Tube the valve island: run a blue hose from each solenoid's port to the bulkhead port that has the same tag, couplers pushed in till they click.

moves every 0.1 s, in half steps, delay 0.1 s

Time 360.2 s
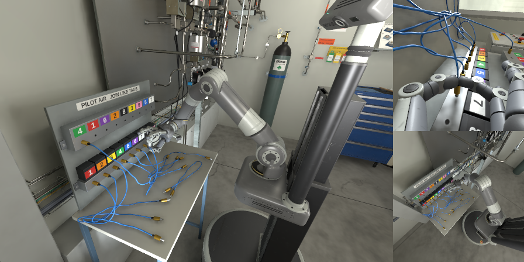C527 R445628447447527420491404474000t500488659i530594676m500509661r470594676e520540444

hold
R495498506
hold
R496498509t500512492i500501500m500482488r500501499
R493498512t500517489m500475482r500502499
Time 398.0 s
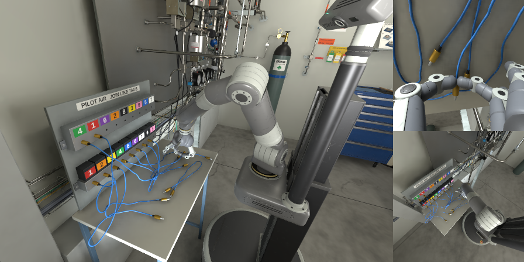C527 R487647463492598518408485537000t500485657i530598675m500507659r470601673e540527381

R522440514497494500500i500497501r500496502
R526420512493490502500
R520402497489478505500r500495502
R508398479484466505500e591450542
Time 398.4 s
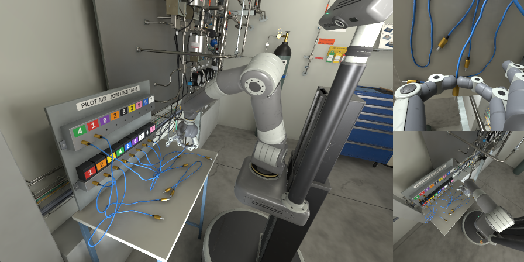C527 R491634465489598514406485531000t500485657i530595676m500507659r470598675e549521384

R492414457479458505500e580456556
R477436441478452503500t500509496m500487492r500498501e560466564
R464448431475452507500e546474566
R458450425475452511500e538478573
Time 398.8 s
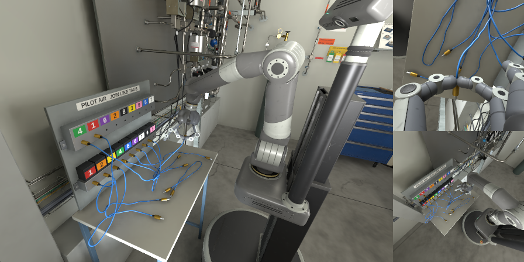C527 R488616454483598495402483502000t500485657i530595676m500507659r470595676e566511394

R452452420475454517500e536482573
R447456417475456521500e520490557
R444460417473460527500e511496550
R443462419475462531500e499498529
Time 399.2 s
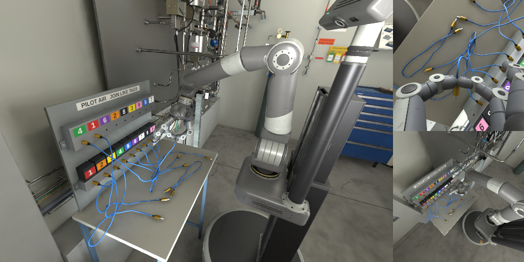C527 R477606436476592471409468473000t500486658i530595676m500507660r470594677e573508407

R441460417478462536500e488500503
R438462415482464539500
R435462416486464539500
R436460418489466542500
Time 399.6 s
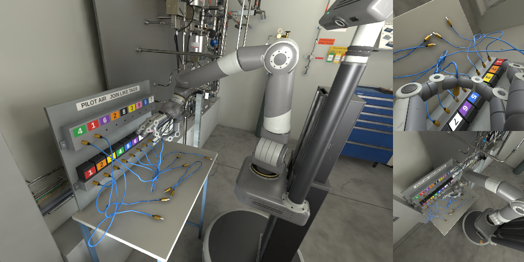C527 R464598418465579450431442457000t500486658i530595676m500507660r470594677e571508410

R433460416491470546500
R430462419490474547500
R425466430485478544500
R418468443483482537500e429526465
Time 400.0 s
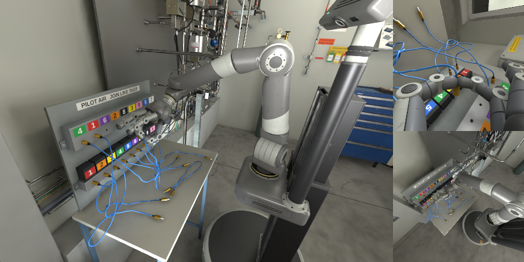C527 R449589400454562436465422449000t500486658i530595676m500507660r470594677e565509406

R423476463486488527500e425530470
R431484482487494518500
R446492495
R463498503496500505500
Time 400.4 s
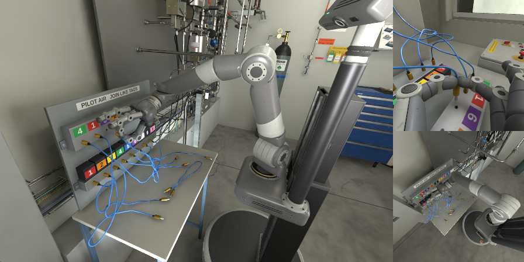C527 R432584394450547427483413455000t500486658i530595676m500507660r470594677e548516400

R483498503498500503500
hold
hold
hold
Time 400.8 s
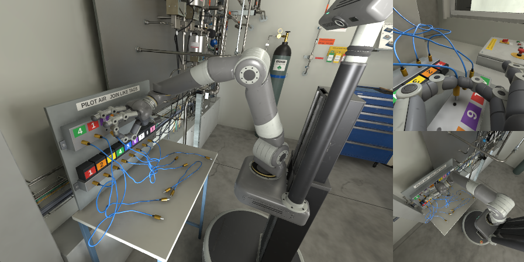C527 R430584394450546427484412455000t500486658i530595676m500507660r470594677e546517400

R491502506500502500500
R483502510
R482502507
R485500504
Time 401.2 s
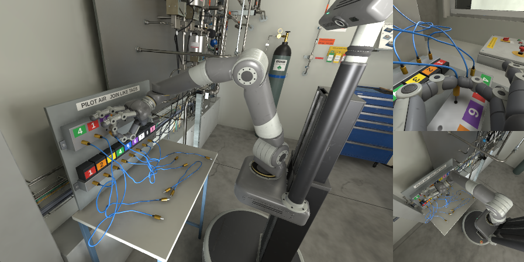C527 R427584395449546427484412456000t500486658i530595676m500507660r470594677e544518400

R489500502
R490502503
R495498504
R500496507
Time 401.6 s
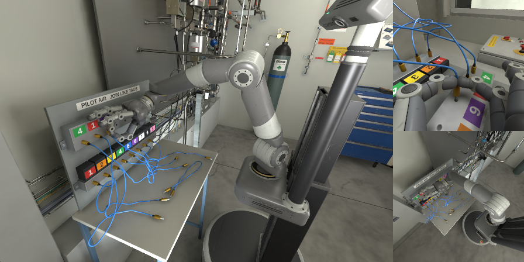C527 R425584396449546427484412456000t500486658i530595676m500507660r470594677e541520400

R503494510
R503492512
R504492515
R503492517t500509495m500485491
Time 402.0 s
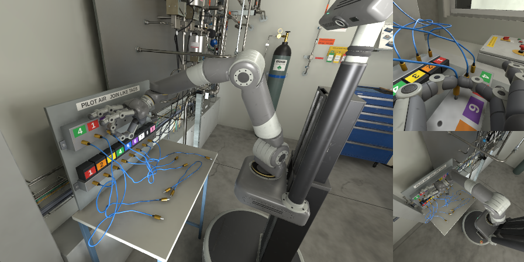C527 R426583397450546427484412455000t500486658i530595676m500507660r470594677e542519401

R499492514
R499494512
R497496508499502502500
R497496508
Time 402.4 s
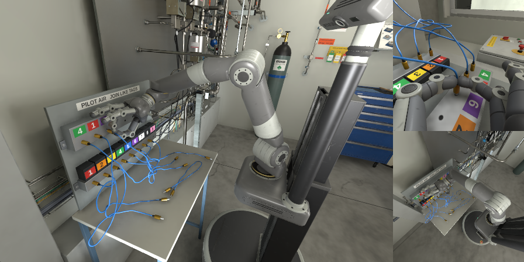C527 R427583398450546427484412456000t500485658i530595676m500507661r470594677e542519402

hold
hold
R495496511t500512493i500501500m500482488r500501499
R491494516t500516490m500475482r500502499
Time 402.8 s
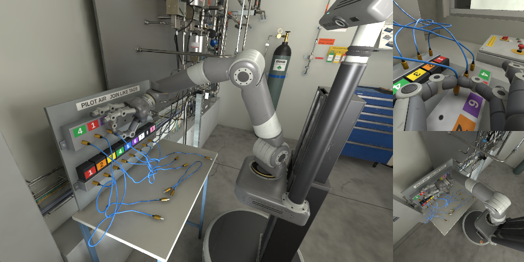C527 R427582399450546427484412456000t500485658i530595676m500507661r470594677e542519402

R488494516t500517489m500474481r500501499
R485496517i500499500m500473480
R480496517t500518488
R473496520e477514498
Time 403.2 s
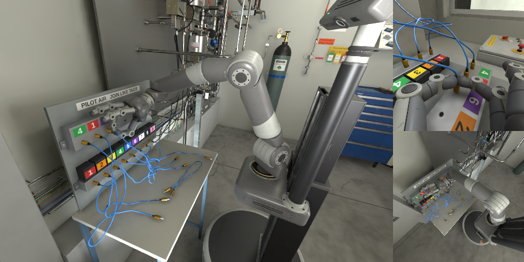C527 R426582400450546426484412456000t500485659i530595676m500507661r470595676e540520403

R473496520
R482498514
R490498510
R498498506
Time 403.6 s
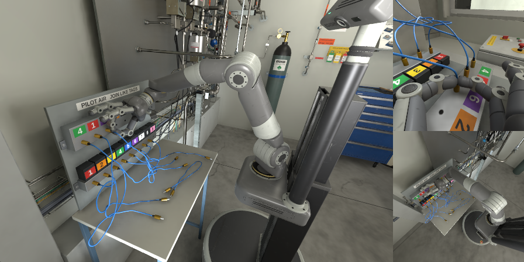C527 R424582400450546426484412456000t500486659i530595676m500507661r470595676e538521402

R502498504
R505498504
hold
hold
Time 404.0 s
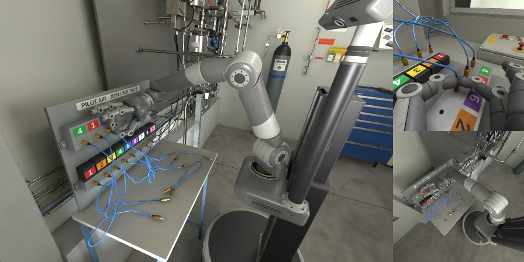C527 R424582400449545427484412456000t500486659i530595676m500507662r470595676e540520402

R500498503t500515490i500503499m500476482r500502499
R499500502t500503495i500513493m500493491r500512494
Rt500489498i500524486m500514497r500522487
Rt500483501i500521487m500522499r500521487
R511492508503500500500t500481502i500516489m500524500r500516489
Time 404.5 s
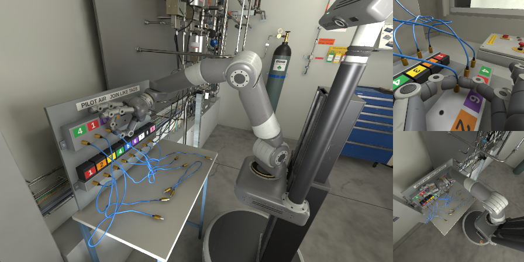C527 R424582400449546427484412456005t500483657i530611668m500511658r470609668e540520402

R526484512504496498500i500510492m500514501r500510492
R539472511514488495500t500494500m500505500r500507494
R546464509523480492500t500499499r500505496
R546460501531474491500t500501499
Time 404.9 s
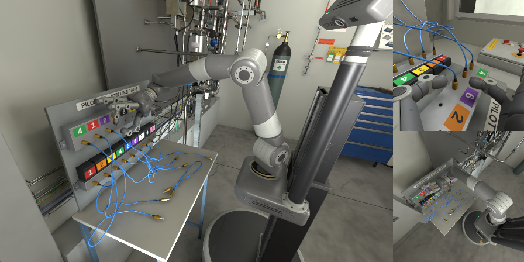C527 R431578403455552428485415449039t500467659i530624658m500530660r470623658e543518403

R545462496536468492500m500499500
R548472485535462496500t500501500
R554488477533458499500
R562508469526454504500e521494485
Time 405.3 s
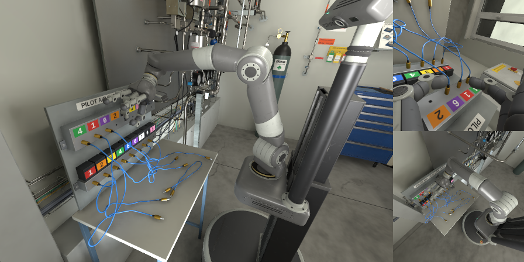C527 R442572401474571435498432427037t500468658i530624657m500529660r470625657e548516403

R567524462519452509500e528492486
R570542459511450513500e529490491
R568550458505450514500
R562554456505450511500
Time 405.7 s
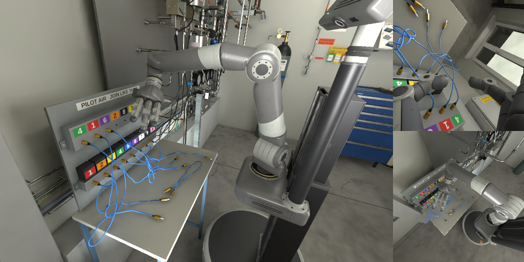C527 R457578393491578438531443424037t500469658i530624657m500529660r470625657e554514401

R555556456507448510500
R546556457509448509500
R541554458510450510500
R535554459512452511500
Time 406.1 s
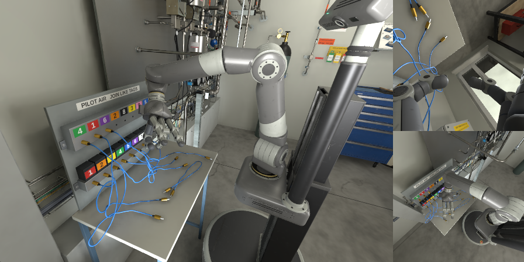C527 R469591383508581442563451440037t500469658i530624657m500529660r470625657e556513398

R531552458513452512500
R527552460515452513500e498510462
R524552461514452515500
R520550463514452515500
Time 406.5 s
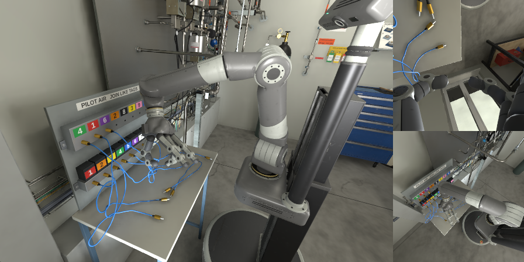C527 R475603374519588456586464464037t500469658i530624657m500529660r470625657e556515392

R516550465514452515500
R514550468513452517500
R511548471511452515500
R505546476509452514500
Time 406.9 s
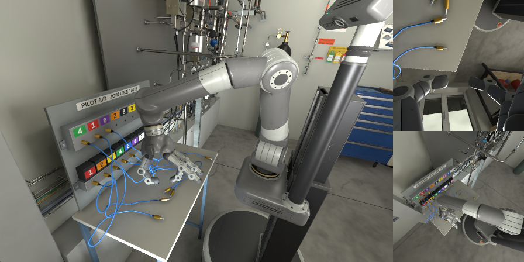C527 R479614367521594472597477496037t500469658i530624657m500529660r470625657e557517384

R501546478511452513500
R500546483510452510500
R495544489510450510500e496520462
R490544493510450510500e494522461
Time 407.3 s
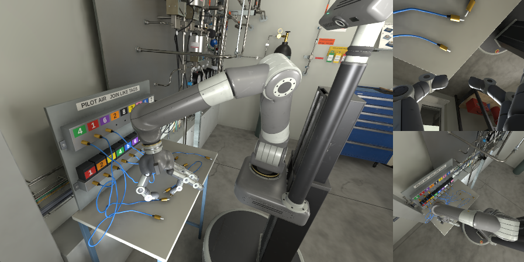C527 R479626363520597490592485536037t500469658i530624657m500529660r470625657e556521375

R486542495510450510500e493522465
R483542500511450508500
R480540503510452507500
R476540505507454508500
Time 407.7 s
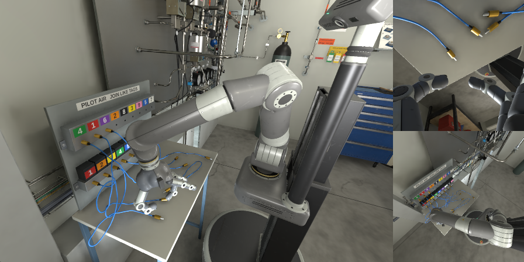C527 R475635363516599504573485567037t500469658i530624657m500529660r470625657e554526368

R476542509505456506500
R475540511503462502500
R475536511500470497500
R475528511496482495500
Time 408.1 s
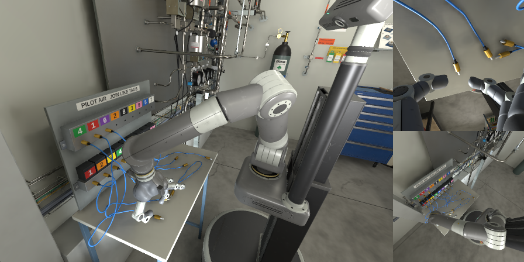C527 R470643365513599511552484584037t500469658i530624657m500529660r470625657e550530365

R479522509495490494500
R488512506496496495500
hold
hold
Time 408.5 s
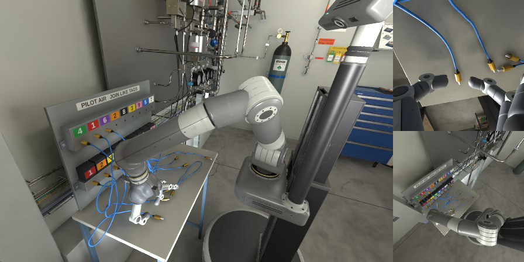C527 R466647367516598509545484588037t500469658i530624657m500529660r470625657e543534365

hold
R502508501t500504500m500496500
R502518501501498498500t500505500
R502524501504498498500m500496500
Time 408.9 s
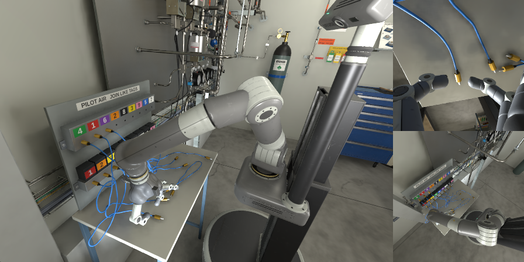C527 R467649367517598509545484588032t500471658i530624657m500527660r470625657e542535364

R502526501503498500500t500504500m500496501
R502524501m500496501
R500524503t500503500m500495500
R500518500t500503500m500495500
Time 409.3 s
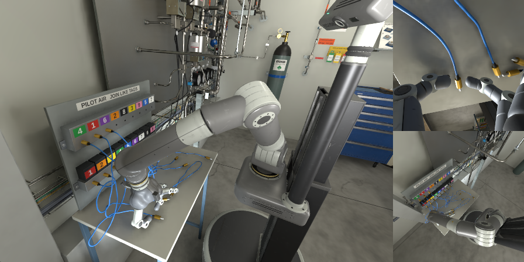C527 R467654367517598511544483588025t500474658i530624657m500523660r470625657e541537363

R501510498t500504500m500495500
R500504500500500500500m500495500
Rt500503500m500495500
Rt500503500m500495500
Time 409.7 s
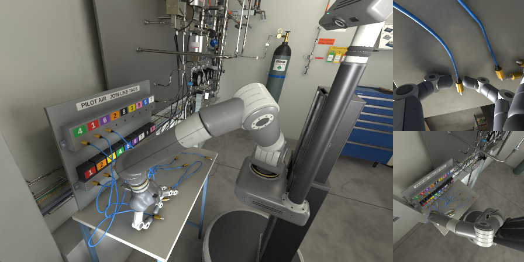C527 R467656367517598511544483588016t500478658i530624657m500517660r470625657e540538362

Rt500503500m500495500
Rt500504500m500495500
Rt500504501m500495500
Rt500504501m500495500
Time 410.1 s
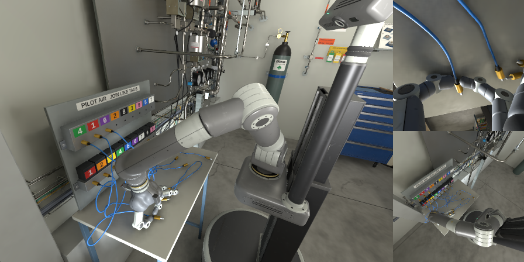C527 R467656367517598511544483588007t500481658i530624657m500512660r470625657e540538362

R502500501t500504500
R502498501t500501499i500499500m500497498r500499501
R500492500t500501498i500497502m500496497r500495504
R500484500t500503498i500495504m500494497r500493506
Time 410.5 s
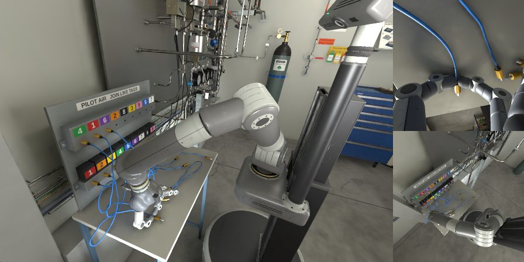C527 R467656367517598511544483588001t500484658i530623658m500508660r470624657e540538362

R500478500i500495504r500493506
R500474500i500494505m500494497r500492506
R500472500t500504499i500492506m500494497r500492506
R500480500i500492506r500492506
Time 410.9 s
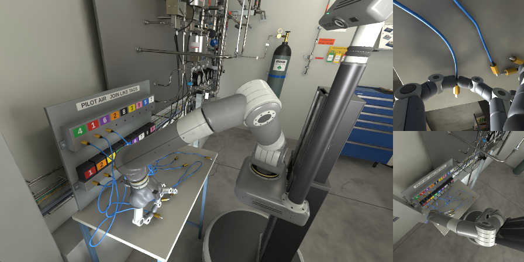C527 R467651367517598511544483588000t500484657i530618663m500507660r470616664e542536364

Rt500504498i500492505r500492505
Rt500504498i500492505m500493496r500492505
Ri500492505r500492505
R502498501i500492505r500492505
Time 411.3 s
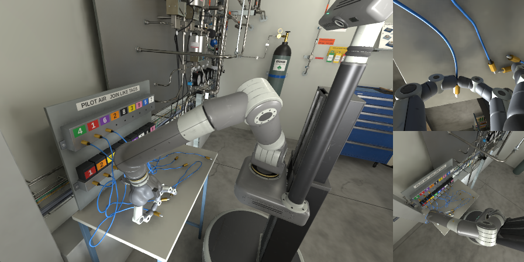C527 R467649367517598511544483588000t500485658i530607670m500507660r470605671e542535364

R508484499503500500500i500492505r500493504
R518466499507502500500i500491504r500496502
R530444500509508501500
R537428500508514499500i500495502r500498501
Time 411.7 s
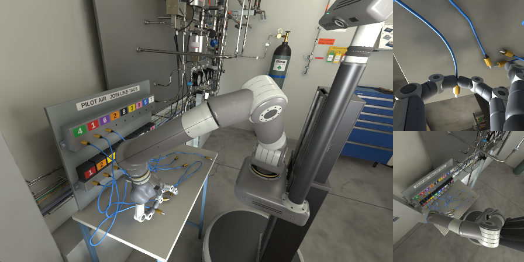C527 R470644367517598514545480587000t500485658i530598675m500507660r470599675e545533364

R546416504509526491500t500505498m500493496r500498501
R550412507507540488500t500506497m500491495
R545420510501548486500m500490494e517474527
R539434511496550485500t500507496m500488493r500499500
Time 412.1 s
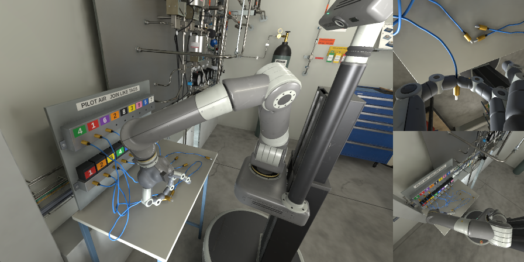C527 R480626368525596513563473573000t500485658i530595676m500507660r470597676e554525369

R533448512493550485500t500508495m500487492
R529454514491550486500t500509495m500486491r500499500
R524456515489550485500r500498501
R518460516491550486500
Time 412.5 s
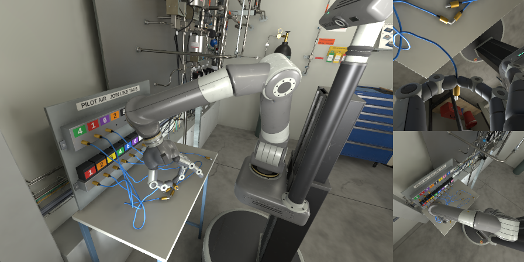C527 R487614370536593496583470546000t500485658i530595676m500507660r470596676e556520377

R510462517492552484500
R504464518493552485500
R494468518493550485500
R490468520493550485500
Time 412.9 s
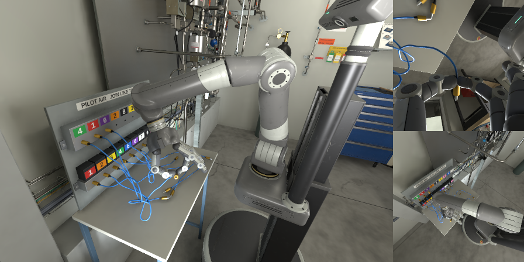C527 R489606373540589476592463513000t500485658i530595676m500507660r470595677e557517385

R482472521493550485500
R476474522493548485500
R469478522493548482500e476506512
R463480523493548482500e472510512
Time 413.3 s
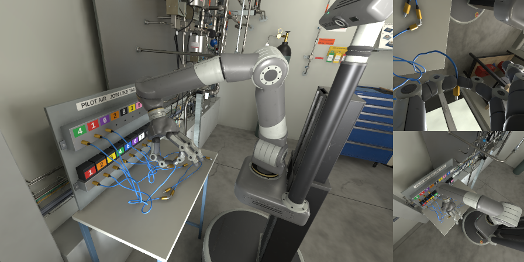C527 R485599377536583457586452481000t500485658i530595676m500507660r470595677e554516391

R461482523493548482500e473508517
R459480525492548484500e477504521
R458480526491548486500e481502523
R460482528489548485500e483502523
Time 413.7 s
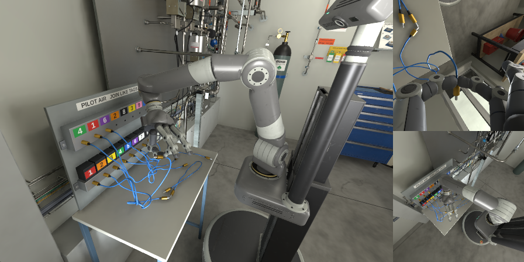C527 R476595382527576441566440455000t500485658i530595676m500507660r470595677e548517394

R459484529489550485500
R455484531489550485500
R455484531488548486500
R454486533487548488500
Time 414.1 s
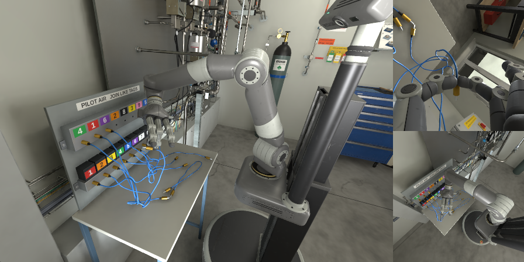C527 R466591389511568427538429440000t500485658i530595676m500507660r470595677e545518400

R454486536487548488500
R452486539485550489500
R449486539486550492500
R447484538485548494500e502500504
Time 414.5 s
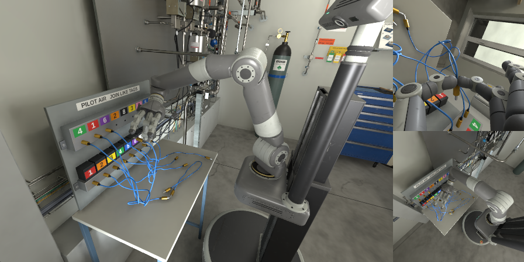C527 R454588396488559420508420440000t500485658i530595676m500507660r470595677e544517404

R446486537484546498500
R446490533486544502500
R453488530489536505500
R459490525492530504500
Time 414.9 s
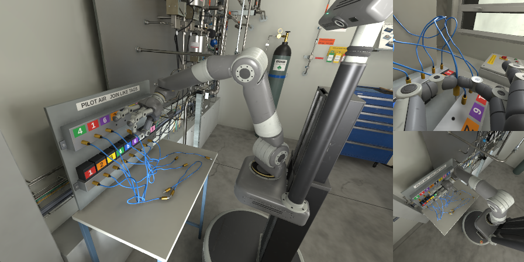C527 R442585404462550422488414450000t500485658i530595676m500507660r470595677e545517405

R467494518494522505500
R477496511496514505500
R486498505500508503500t500507496m500488493
Rt500505497i500499501m500492495r500499500
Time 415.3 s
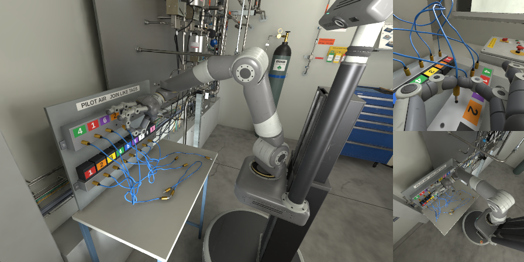C527 R435583408450546427483412456000t500485658i530595676m500507660r470595677e545517405

Rt500504498m500494497
hold
R500500500r500501500
R491502499499500502500
R482504497
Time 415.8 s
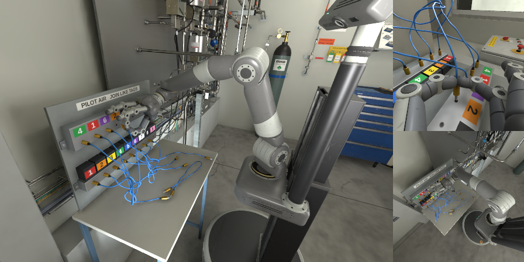C527 R435583408449546427483412456000t500485658i530594677m500507660r470594677e545517405

R481504499
R484502501
R488500503
R490500503e486508495
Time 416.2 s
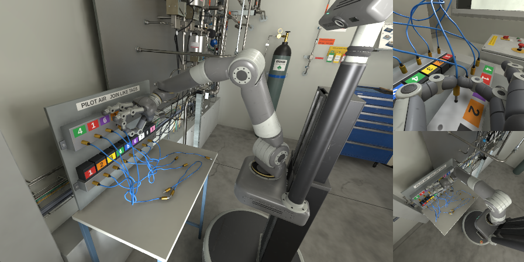C527 R431584408449546427484412456000t500485658i530594677m500507660r470595677e542519405

R495500504
R499498504
R503494510
R506492512t500505497i500501499m500492495
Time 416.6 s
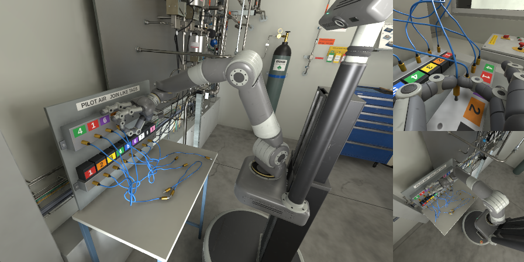C527 R430584409449546427484412456000t500485658i530594677m500507661r470595677e541520404

R503492512t500506496m500491494
R502492514t500507496m500489493
R501494513t500508495m500488492
R499494512t500509495m500485491
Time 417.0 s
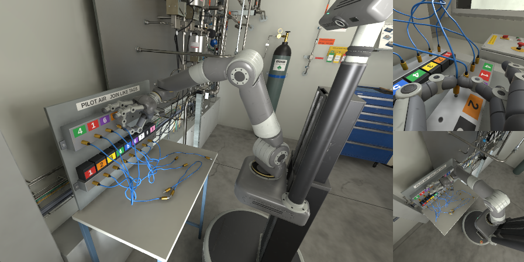C527 R431583410449546427484412456000t500485658i530595676m500507661r470595677e541519405

Rt500510494m500485490
hold
Rm500484490
hold
Rt500512493i500501500m500482488r500501499
R494496508t500517490m500475482
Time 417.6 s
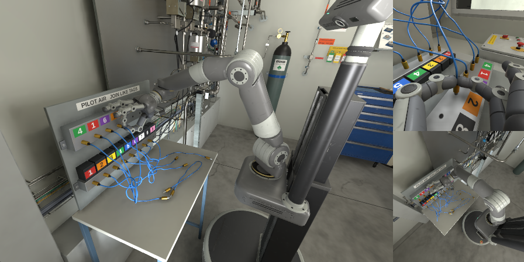C527 R431582411449546427484412456000t500485659i530595676m500507661r470595677e541519406

R492496511t500517489m500474481
R488496513i500499500m500474480
R486498512t500518488m500473480
R479498515
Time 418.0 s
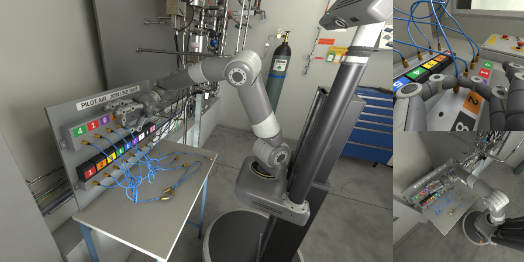C527 R430582412450546427484412456000t500485659i530595676m500507661r470595676e540520406

R474496518
R478496516
hold
R491498509
